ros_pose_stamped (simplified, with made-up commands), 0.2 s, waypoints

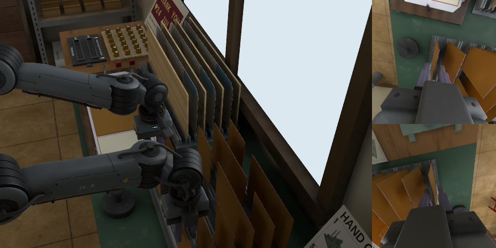R 493 -153 178, 0 0 -100, -100 0 0, 24. L 495 137 179, 0 0 -100, 100 0 0, 24. Base. Camera 304 -750 1021, 23 74 -64, 95 -30 0
right_pose: {position: {x: 0.4930, y: -0.1529, z: 0.1783}, orientation: {x: 0.706, y: -0.708, z: 0.001, w: 0.000}}
right_gripper: {position: 0.0239}
left_pose: {position: {x: 0.4950, y: 0.1368, z: 0.1786}, orientation: {x: 0.708, y: 0.706, z: 0.001, w: 0.002}}
left_gripper: {position: 0.0240}
base: {forward: 0.0000, left: 0.0000, turn_left: 0.000}

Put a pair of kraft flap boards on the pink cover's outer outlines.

right_pose: {position: {x: 0.4937, y: -0.1528, z: 0.1798}, orientation: {x: 0.706, y: -0.708, z: 0.002, w: -0.003}}
right_gripper: {position: 0.0000}
left_pose: {position: {x: 0.4951, y: 0.1371, z: 0.1789}, orientation: {x: 0.706, y: 0.709, z: 0.005, w: 0.007}}
left_gripper: {position: 0.0000}
base: {forward: 0.0000, left: -0.0007, turn_left: 0.000}
